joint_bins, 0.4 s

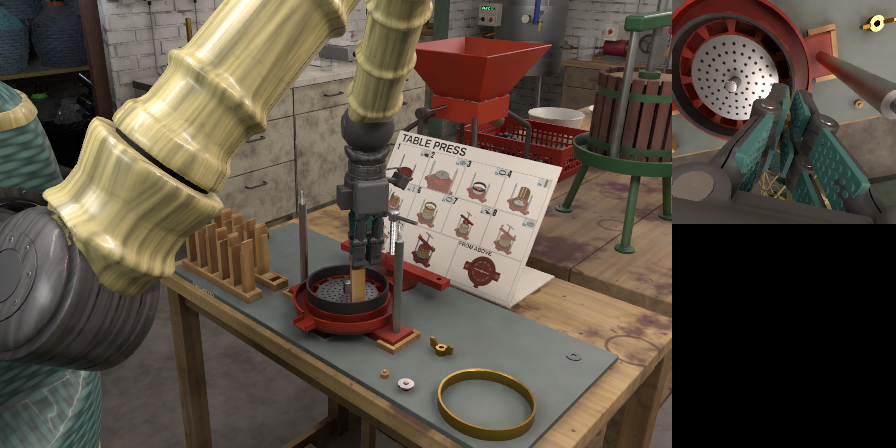R joints 143 21 20 117 -46 -41 85, 652 -191 172, 0 0 -100, -67 -74 0, 6. Torso joints 632. Base. Camera -211 -692 652, 77 50 -39, 55 -84 0

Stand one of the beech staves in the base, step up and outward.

128 128 128 128 127 129 127 53 128 128 128 128
